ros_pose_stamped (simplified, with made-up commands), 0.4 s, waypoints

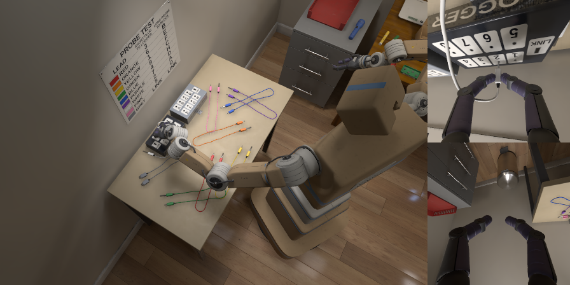R 427 -318 165, 67 12 -73, -17 98 1, 24, tips 0 -21 146, 0 20 147. L 571 607 86, 68 20 -71, -32 95 -4, 7, tips 0 11 146, 0 -12 147. Base. Camera -181 687 1389, 39 -19 -90, -47 -88 -2
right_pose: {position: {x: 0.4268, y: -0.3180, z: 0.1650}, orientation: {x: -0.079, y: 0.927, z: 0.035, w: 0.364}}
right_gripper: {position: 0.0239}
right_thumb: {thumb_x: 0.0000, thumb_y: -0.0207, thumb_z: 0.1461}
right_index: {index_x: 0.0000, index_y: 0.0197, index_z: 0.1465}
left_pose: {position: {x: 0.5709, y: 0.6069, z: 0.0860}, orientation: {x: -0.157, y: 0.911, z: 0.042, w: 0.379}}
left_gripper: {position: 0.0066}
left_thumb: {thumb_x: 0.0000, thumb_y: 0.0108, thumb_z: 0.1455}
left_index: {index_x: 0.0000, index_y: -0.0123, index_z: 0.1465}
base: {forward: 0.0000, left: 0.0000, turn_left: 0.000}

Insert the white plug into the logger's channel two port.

right_pose: {position: {x: 0.4268, y: -0.3183, z: 0.1649}, orientation: {x: -0.079, y: 0.927, z: 0.036, w: 0.364}}
right_gripper: {position: 0.0240}
right_index: {index_x: 0.0000, index_y: 0.0201, index_z: 0.1470}
left_pose: {position: {x: 0.5708, y: 0.6071, z: 0.0776}, orientation: {x: -0.157, y: 0.911, z: 0.042, w: 0.379}}
left_gripper: {position: 0.0000}
left_thumb: {thumb_x: 0.0000, thumb_y: -0.0037, thumb_z: 0.1385}
left_index: {index_x: 0.0000, index_y: 0.0107, index_z: 0.1350}
base: {forward: 0.0001, left: 0.0000, turn_left: 0.000}
